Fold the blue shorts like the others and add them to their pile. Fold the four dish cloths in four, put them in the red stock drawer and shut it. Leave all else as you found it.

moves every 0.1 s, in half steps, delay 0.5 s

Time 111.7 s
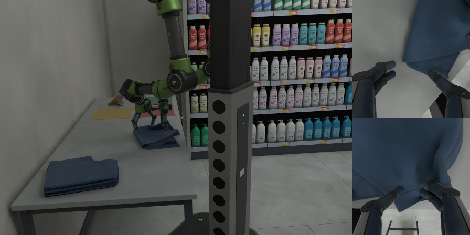C518 R476656688500600499484501599030t500476645i512523647m488523647e546568677 L452638639499599510587496550064t500541645i512460647m488460647e504565572

hold
hold
R502500499
hold
hold
R502502499
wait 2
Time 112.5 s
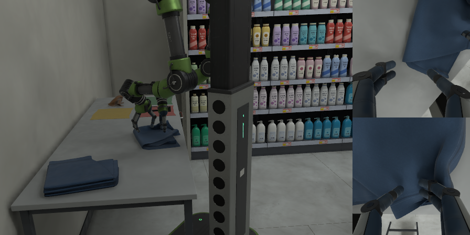C518 R475658689500600500484500599030t500476645i512523647m488523647e545567677 L452638639499599510587496550064t500541645i512460647m488460647e504565572

hold
hold
hold
R502502499
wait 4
R501498497
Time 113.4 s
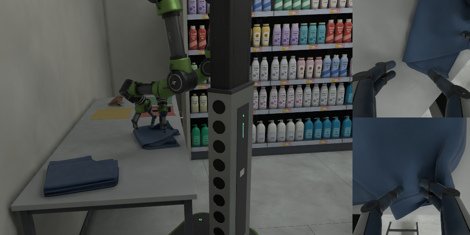C518 R475659689500600500484500599030t500476645i512523647m488523647e545567677 L452638639499599510587496550064t500541645i512460647m488460647e504565572

R502498499503498501500t500497500i500502500m500502500
R501500502
R501502504503498501500t500495500i500505500m500505500
R500502506
R500500506503500501500t500495500i500506500m500506500
R500500506504500501500i500504500m500504500
R500500506t500495500i500505500m500505500
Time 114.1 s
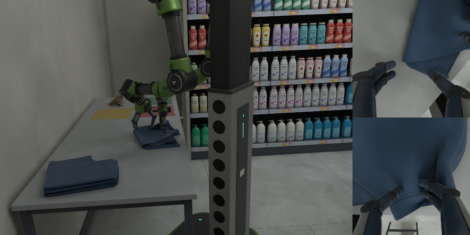C518 R475659689500600500483500599033t500474645i512524647m488524647e545567677 L452638639499599510587496550064t500541645i512460647m488460647e504565572

R500500506
R500500506503500501500t500495500i500505500m500505500
R500500506504500501500
R502500506507500502500t500495500i500506500m500506500
R502498506509500501500i500504500m500504500
